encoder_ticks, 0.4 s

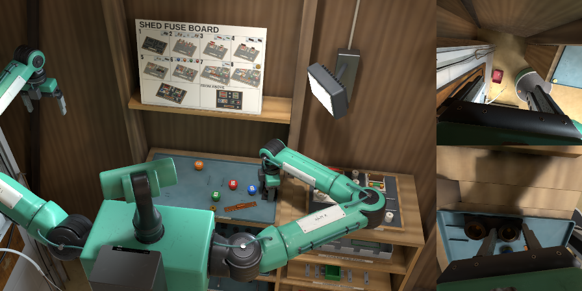R joints 98 62 -100 118 -88 85 -49, 505 -302 25, 1 0 -100, -97 -24 -1, 52. L joints 150 63 -123 89 115 -112 24, 499 477 342, 0 0 -100, 0 -100 0, 110. Torso joints 497. Base. Camera -673 -312 1387, 71 12 -69, 15 -99 -2
3162,2755,911,3386,1042,3018,1493,52,3755,2762,650,3066,3358,771,2321,110,497,0,0,2048

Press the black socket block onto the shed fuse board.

3162,2754,912,3385,1042,3020,1493,30,3755,2762,650,3066,3358,771,2321,110,497,0,0,2048
